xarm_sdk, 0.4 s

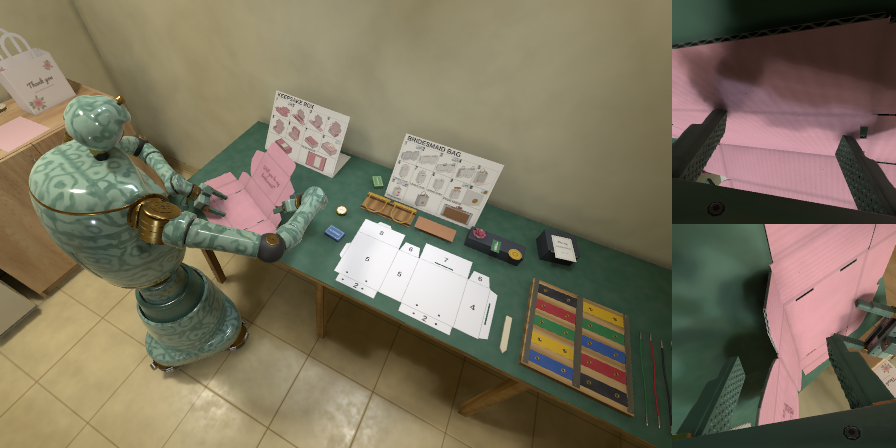R 494 -266 95, -18 71 -69, -88 20 44, 69. L 376 7 18, 54 -50 -68, 67 74 0, 91. Base. Camera -58 -972 1109, 49 38 -78, 65 -76 3
right.set_servo_cartesian([494.0, -265.6, 95.5, 147.5, 35.7, -123.1])
right.set_gripper_position(533)
left.set_servo_cartesian([375.6, 7.5, 18.0, -180.0, 47.4, 137.6])
left.set_gripper_position(702)
base.move(0.0, 0.0, 0.0)

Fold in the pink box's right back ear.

right.set_servo_cartesian([439.6, -240.4, 58.7, 148.1, 35.9, -123.3])
right.set_gripper_position(502)
left.set_servo_cartesian([375.2, 8.7, 6.8, -178.9, 45.8, 138.6])
base.move(0.1, -0.1, 0.0)
